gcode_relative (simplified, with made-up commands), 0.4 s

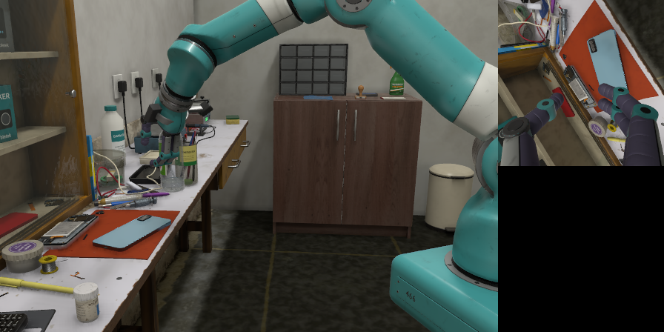R 463 -440 180, 26 -57 -78, -32 72 -62, 37, tips 0 -26 122, 10 25 123, -10 25 123. Camera 592 432 369, -34 -91 -25, -94 35 -1

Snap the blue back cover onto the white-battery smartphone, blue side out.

G91 G1 X-10.7 Y8.6 Z29.1 A-1.1 B-0.5 C0.8 S44.4
M100 (thumb) 0.0 -2.7 -0.1
M100 (index) 0.0 2.7 0.3
M100 (middle) 0.0 2.7 -0.2
